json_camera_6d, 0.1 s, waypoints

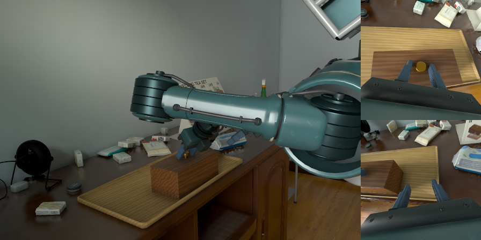R 192 71 1158, -68 58 45, 40 -22 89, 54. L 18 106 1014, -37 61 70, 80 -17 57, 42. Base. Camera 438, -4 -97 -22
{"right": {"position": [0.192, 0.071, 1.158], "rotation": [-0.619, -0.781, 0.085, 0.400, -0.220, 0.890], "gripper": 0.054}, "left": {"position": [0.018, 0.106, 1.014], "rotation": [-0.465, -0.776, 0.426, 0.804, -0.167, 0.571], "gripper": 0.042}, "base": [0.000, 0.000, 0.000]}

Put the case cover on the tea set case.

{"right": {"position": [0.192, 0.071, 1.158], "rotation": [-0.619, -0.781, 0.085, 0.400, -0.220, 0.890], "gripper": 0.054}, "left": {"position": [0.018, 0.097, 1.012], "rotation": [-0.455, -0.780, 0.429, 0.810, -0.163, 0.564], "gripper": 0.042}, "base": [0.000, 0.000, 0.000]}
